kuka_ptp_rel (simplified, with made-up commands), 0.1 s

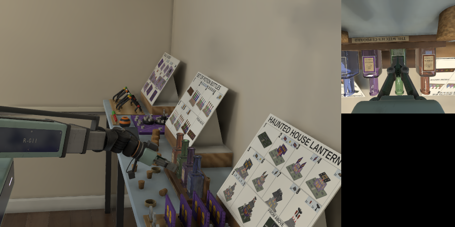R joints -45 75 71 71 -65 -44 -98, 663 411 864, 89 0 -46, 0 100 0, 0. Torso joints 633. Base. Camera 315 -989 1429, 22 94 -25, 98 -21 5

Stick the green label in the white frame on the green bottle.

PTP_REL {A1 -0.26, A2 -0.13, A3 -1.2, A4 -1.2, A5 -0.20, A6 -0.17, A7 0.35}
